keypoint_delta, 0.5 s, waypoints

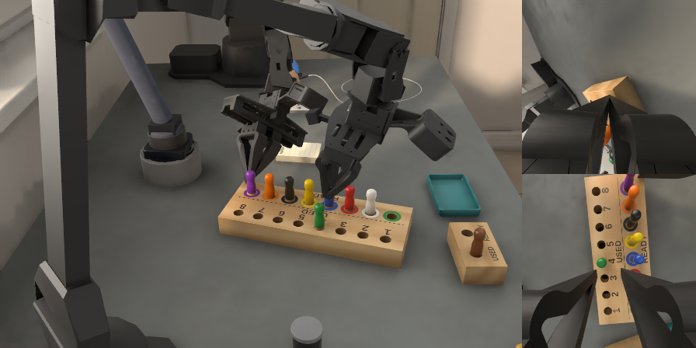R 76 400 605, -23 97 10, 38 0 92, 28. L -39 452 722, -27 65 -71, 70 64 32, 0. Camera 494, -3 53 85, 100 5 0

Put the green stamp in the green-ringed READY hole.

R487538497499499496497499497 L500500500500500500500500500
